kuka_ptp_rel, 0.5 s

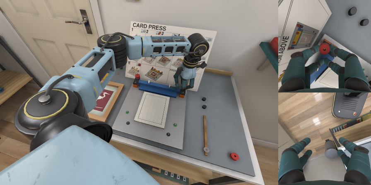R joints 143 91 -133 133 97 -98 -54, 336 -325 152, 0 1 -100, -13 99 1, 70, tips 19 -43 131, 19 43 131, -19 43 131, -19 -43 131. L joints 84 40 -86 78 -95 89 -79, 556 225 73, 0 0 -100, -46 -89 -1, 18, tips 19 17 129, 19 -18 131, -19 -5 127, -19 4 126. Torso joints 640. Base. Head 47 50. Camera 106 55 535, 44 47 -77, 73 -68 0

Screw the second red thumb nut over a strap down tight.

R: GRIP(69.9)
L: PTP_REL {A1 0.29, A2 -0.98, A3 -0.23, A4 -3.33, A5 0.22, A6 -0.23, A7 -36.86}
L: GRIP(3.3)
